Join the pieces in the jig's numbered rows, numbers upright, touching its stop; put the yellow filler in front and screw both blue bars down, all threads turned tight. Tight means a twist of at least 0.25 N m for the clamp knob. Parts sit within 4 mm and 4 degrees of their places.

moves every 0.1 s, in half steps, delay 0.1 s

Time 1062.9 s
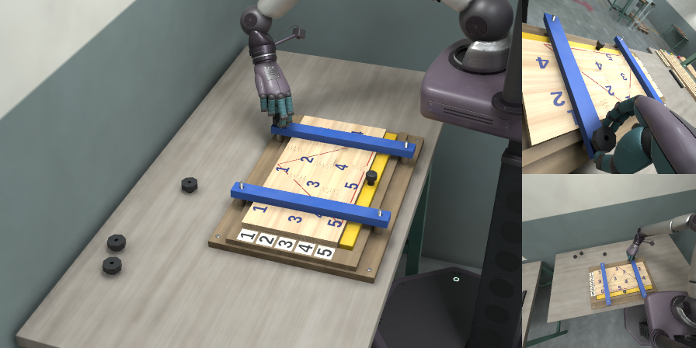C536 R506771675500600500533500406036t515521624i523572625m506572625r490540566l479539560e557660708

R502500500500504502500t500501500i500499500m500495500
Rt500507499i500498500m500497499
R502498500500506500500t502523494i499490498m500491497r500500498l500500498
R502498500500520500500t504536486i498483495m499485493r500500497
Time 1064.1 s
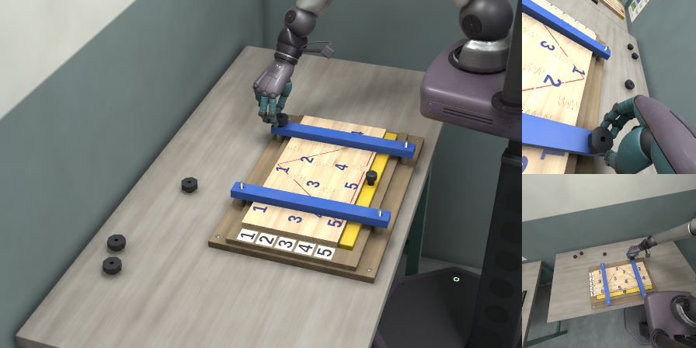C536 R503771676499600500422499437004t505539620i525564624m505552619r491541558l479540553e573650716

R520496489498610498500t513529486i496480493m500493498r499501498e522524540
R518496487500570498500t512521489i496481493m500492497l500501499
Rt513518491i496481493m500489495r500501499l500501499
Rt513517492i496479493m500486494r500502499
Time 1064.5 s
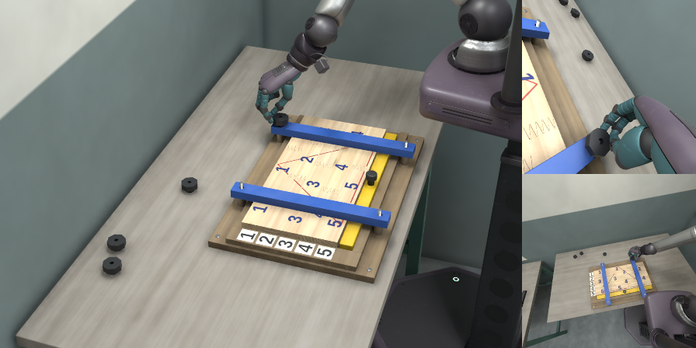C536 R504771676500600500402500480000t504552615i524562624m505556622r490542556l478541551e576652720

R516498490498502500500m500485493
Rt514517492i496478492m499483492
Rt514517491i496477491m498481491
hold
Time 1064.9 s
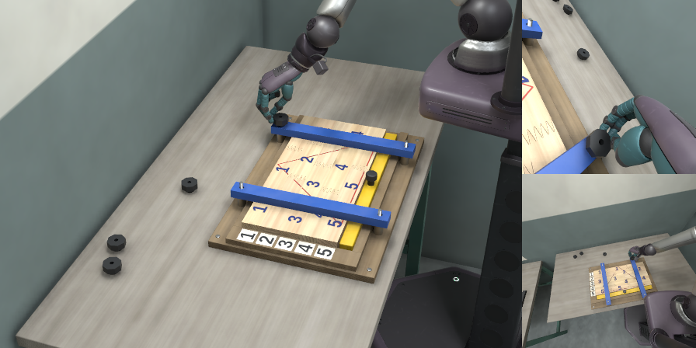C536 R504771676499600500401499483000t504554616i525562626m507558625r490543556l478542551e576653721

R514498488t513513494i495480492m499484492r500500501l500500501
R516490488t509495503i495494497m502497496r500500503l501499503
R516482488t507472508i497509500m502513500r500499506l501498507
R514472488t506463508i497515499m500516500r500498506l500499504
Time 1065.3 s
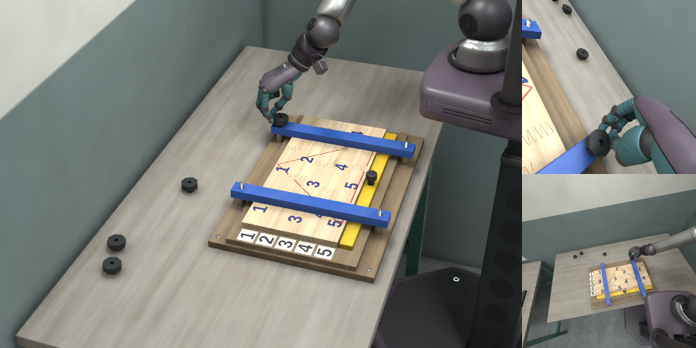C536 R504769676499600500401499483000t504552616i525564626m506561624r490543559l479540554e577651720

R514474490498494500500t508459508i499515499m500517501l500499502
R507482495500488500500t510465504i499509500r500500502l500500502
R502488498500484500500t507489500i500503500r500500502
R502492500500480500500t503502500i500499500r500500502
